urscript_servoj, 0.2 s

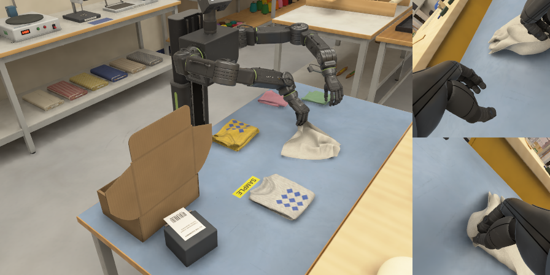R joints 101 19 -114 94 59 -63 89, 582 -25 46, 0 0 -100, 100 -2 0, 0, tips 11 35 104, 20 38 104, 4 41 106, -11 38 102, -23 40 92. L joints 95 38 -98 81 90 -49 8, 637 130 101, 0 0 -100, -80 60 0, 35, tips 13 -16 105, 18 -63 106, 3 -63 105, -11 -64 102, -23 -65 91. Torso joints 616. Base. Camera 1176 -1332 882, -56 63 -55, 76 64 -4
servoj([1.7616, 0.3382, -1.9835, 1.6475, 1.0289, -1.1055, 1.5584]) # right
rq_move(255) # right
set_thumb([0.011, 0.035, 0.104]) # right
set_index([0.020, 0.038, 0.104]) # right
set_middle([0.004, 0.041, 0.106]) # right
set_ring([-0.011, 0.038, 0.102]) # right
set_little([-0.023, 0.040, 0.092]) # right
servoj([1.6665, 0.6561, -1.7120, 1.4144, 1.5719, -0.8548, 0.1386]) # left
rq_move(145) # left
set_thumb([0.013, -0.016, 0.105]) # left
set_index([0.018, -0.063, 0.106]) # left
set_middle([0.003, -0.063, 0.105]) # left
set_ring([-0.011, -0.064, 0.102]) # left
set_little([-0.023, -0.065, 0.091]) # left
set_torso([0.616])
set_base([0.000, 0.000, 0.0000])

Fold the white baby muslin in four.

servoj([1.7919, 0.4096, -1.9925, 1.7812, 1.0173, -1.0433, 1.4799]) # right
set_thumb([0.015, 0.056, 0.096]) # right
set_index([0.016, 0.028, 0.100]) # right
set_middle([0.004, 0.034, 0.102]) # right
servoj([1.6553, 0.6345, -1.7002, 1.3885, 1.5983, -0.8573, 0.0864]) # left
rq_move(146) # left
set_thumb([0.013, -0.015, 0.104]) # left
set_index([0.018, -0.062, 0.106]) # left
set_little([-0.023, -0.066, 0.091]) # left
set_base([0.000, 0.000, -0.0001])
